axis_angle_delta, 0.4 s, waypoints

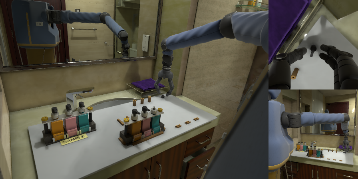R 763 -828 860, -1 0 -100, -93 -37 0, 42, tips 0 -32 177, 15 32 178, -15 32 178. Base. Camera 133 241 1348, 61 -70 -37, -74 -67 6

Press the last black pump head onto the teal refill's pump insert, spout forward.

position: 0.1 0.0 -2.3; rotation: -0.18 -0.98 0.10 0.5; gripper: 1.7; thumb: 0.0 1.3 -0.2; index: 0.0 -1.4 -0.1; middle: 0.0 -1.4 -0.1
base: 0.0 0.0 0.0
